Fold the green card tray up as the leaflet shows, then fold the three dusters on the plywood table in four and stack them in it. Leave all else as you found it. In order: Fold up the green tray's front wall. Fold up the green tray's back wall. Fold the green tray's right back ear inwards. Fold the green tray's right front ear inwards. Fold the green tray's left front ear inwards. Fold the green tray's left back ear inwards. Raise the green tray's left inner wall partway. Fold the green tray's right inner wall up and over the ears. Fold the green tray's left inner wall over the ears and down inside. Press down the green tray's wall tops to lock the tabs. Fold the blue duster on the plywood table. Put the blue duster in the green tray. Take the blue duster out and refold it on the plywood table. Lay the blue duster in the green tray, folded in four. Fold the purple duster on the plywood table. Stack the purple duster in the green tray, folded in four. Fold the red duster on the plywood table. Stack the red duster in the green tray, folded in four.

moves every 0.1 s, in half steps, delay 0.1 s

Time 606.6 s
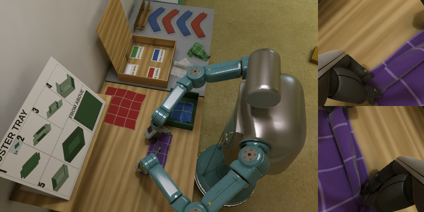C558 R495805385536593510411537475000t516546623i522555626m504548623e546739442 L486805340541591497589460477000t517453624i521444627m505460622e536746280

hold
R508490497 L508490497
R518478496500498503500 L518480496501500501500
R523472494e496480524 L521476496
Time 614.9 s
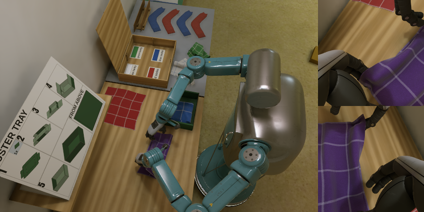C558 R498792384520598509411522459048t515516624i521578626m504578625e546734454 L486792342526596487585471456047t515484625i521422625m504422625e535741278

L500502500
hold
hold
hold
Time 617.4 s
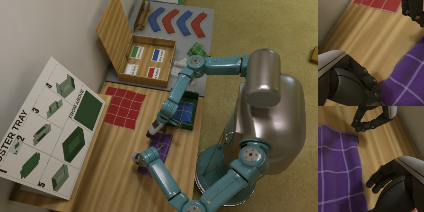C558 R498791384519598509412521458048t515516624i521578626m504578625e546734454 L480794344524596487585472454000t514458624i521448626m504447625e533742281

Lt501496499i500504499m500499500
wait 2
R511502500499510504500t500506500i500494500m500494500
R521504501497520508500t500512500i500488500m500489500
R525506503499526510500t500512500i500487500m500488500
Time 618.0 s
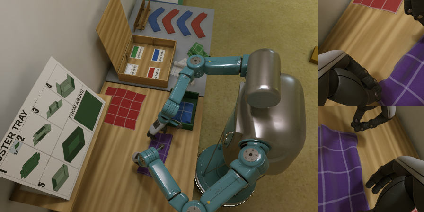C558 R500791384517598507409519462042t515518624i521575626m504575625e546734455 L480794344524596487585472454000t514458624i521448626m504446625e533742281

R524508501497526508500t500511500i500487500m500488500
R523510500497526508500t500510500i500493500m500495500
R521510501497526508500t500503500i500494500m500495500
R520508500499526510500t500503500m500496500 Lt501497499i500503499
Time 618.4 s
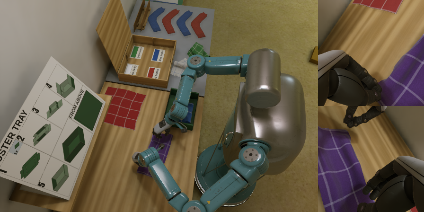C558 R505793384511599503403512480015t515532624i521561626m504563626e547737457 L480794344524596487585472454000t514458624i521448626m504446625e533742281

R518510501500524508500t500501499i500496499m500498499
R517510500500524508500t501509498i499493498m500497499
R517512500500524508500t500501500i500499500m500499500e500508489
R516514501501526510500t500504499i500497499m500498500
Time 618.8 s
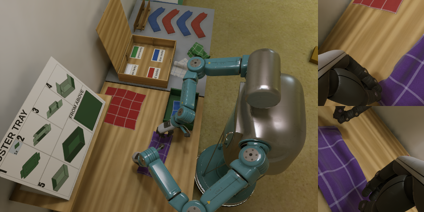C558 R508795384505600500400505498006t516537623i521555625m504559625e548740456 L480794344524596487585472454000t514458624i522449626m504446625e533742281

R514514503501526510500t499498501i500504500m500500501
R514516500501524510500i500503500
R513516501501524510500
R513516501501526510500e508530477
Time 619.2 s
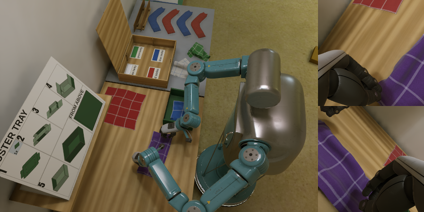C558 R511798385498600501401498517008t515536624i521558625m504559626e548743453 L480794344524596487585472454000t514458624i522449626m504446625e533742281

R510518501500524508500e514540477
R506518500500514506500e514538486
R503518500e511530491
R501518501501500501500e510524496
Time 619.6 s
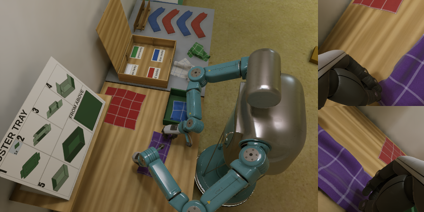C558 R512801385493600501405493530009t515535624i521558625m504559626e551750449 L480794344524596487585473454000t514458624i522449626m504446625e533742281

R501518501501500501500e510522496
R500518500501500501500e511522497
R501518499501500501500e511522497
R501518499e511520497
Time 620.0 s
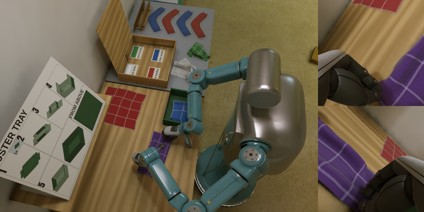C558 R513805385492600502405492530009t515535624i521558625m504559626e553755449 L480794344524596487585472454000t514458624i522449626m504446625e533742281

R500518500e510520499
Re508512500
hold
Rm500500499
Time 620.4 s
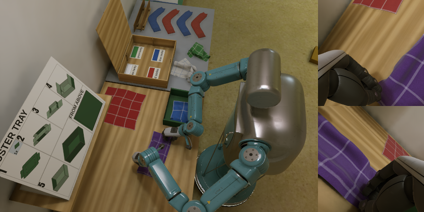C558 R513808385492600503405491530008t515535624i521558625m504559626e555758448 L480794344524596487585473454000t514458624i522449626m504446625e533742281

hold
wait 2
R497502503t500492500i500506500m500506500
R494502503499500499500t501485500i500512500m500512500
R492502503t501478499i500516500m500514500
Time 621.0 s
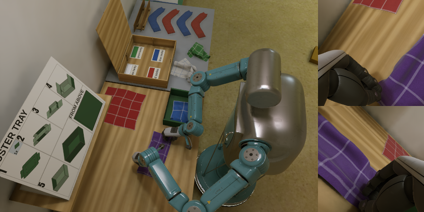C558 R512808385492600503405491530010t515535624i521559625m504560625e555758448 L480794344524596487585472454000t514458624i522449626m504446625e533742281

R493502501500500497500t500479499m500511500
R494502503t500483499
R493502501500500497500t500489500
R493502501
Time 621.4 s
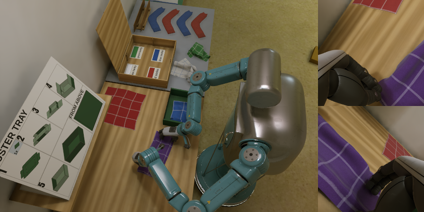C558 R511808385493600502405493530046t516514623i521575625m504574625e555758448 L480794344524596487585472454000t514458624i522449626m504446625e533742281

R494502500499500499500t500497501i500499500
R496502501499500499500t500514500i500492499m500496499
R494502503t501527497i500485497m500492498
R492502503500500497500t502532494i499483496m500491498
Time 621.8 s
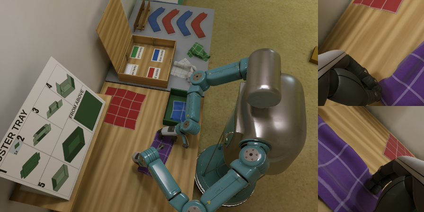C558 R510808386495600501405495530048t515511624i521573625m504574625e555758449 L480794344524596487585472454000t514458624i522449626m504446625e533742281

Rt500498501i500507501m500504501
R497500500i500513503m500507502
hold
R500500500t499491502
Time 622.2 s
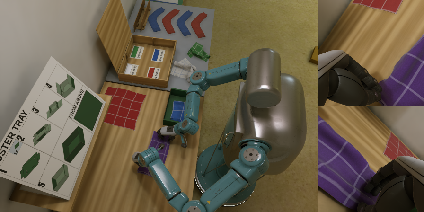C558 R509808386496600501405496530030t516526623i521570625m504573624e555758449 L480794344524596487585472454000t514458624i522449626m504446625e533742281

Rt499494501
hold
Rt500496500
hold
R500504500499500499500
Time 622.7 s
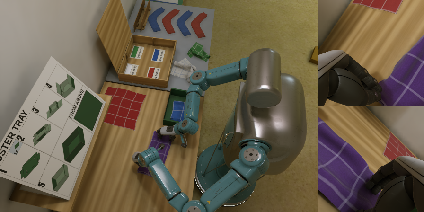C558 R508808386496600501405496530042t515518624i521575625m504575625e554757449 L480794344524596487585472454000t514458624i522449626m504446625e533742281

R500506500499500496500
R501506501500500494500
R503506500499500496500
hold
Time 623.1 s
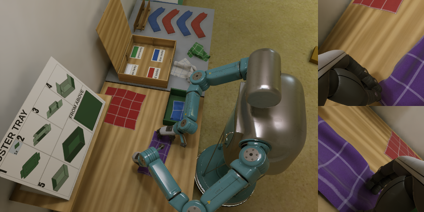C558 R508808386499600501405499530043t515518624i521575625m504575625e554757449 L480794344524596487585472454000t514458624i522449626m504446625e533742281

hold
R499504501t500492500i500507500m500507500
R496504501t500489500i500511500m500510500
R494504503t500489500i500511500m501511501
R494504503t500495500i501508500m501509501
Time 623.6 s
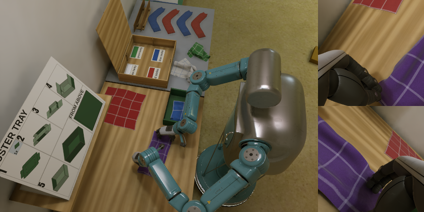C558 R508808386499600500405499530048t515514624i521578625m504577625e554757449 L480794344524596487585472454000t514458624i522449626m504446625e533742281

R493504504t500501500
R492504503t500504500i500499500
Ri500497500
Ri500496500m499502501
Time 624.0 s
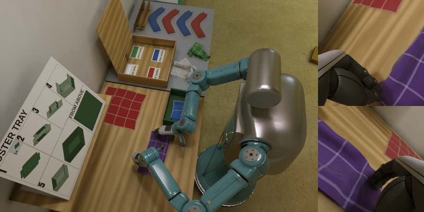C558 R507808387499600500405499530063t515508624i522587625m505585625e554757449 L481794344524596487585473454000t514458624i522449626m504446625e533742281

hold
Rm499501501
hold
Rm500500501
hold
R500498503m500500501
R499488501
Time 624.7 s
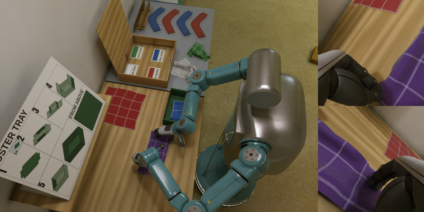C558 R506808387499600500405499530059t515511624i522583625m504585626e554757449 L480794344524596487585473454000t514458624i522449626m504446625e533742281

R496482501500500497500m500499500
R492480500499498496500
R490486501497498494500m500498499
hold
